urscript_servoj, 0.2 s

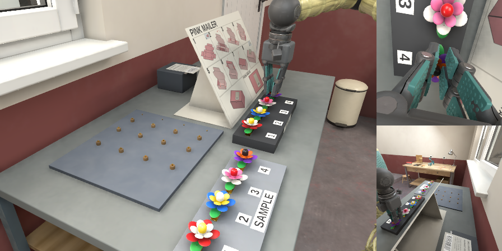R joints 150 81 33 139 -82 -87 -10, 463 -372 70, 0 -1 -100, 89 -45 0, 12. Torso joints 525. Base. Camera 594 529 404, 13 -87 -48, -99 -16 1
servoj([2.6240, 1.4116, 0.5838, 2.4180, -1.4366, -1.5157, -0.1817])
rq_move(227)
set_torso([0.525])
set_base([0.000, 0.000, 0.0000])

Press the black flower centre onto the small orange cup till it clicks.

servoj([2.6297, 1.4237, 0.5838, 2.4168, -1.4310, -1.5160, -0.1890])
rq_move(254)
set_torso([0.524])
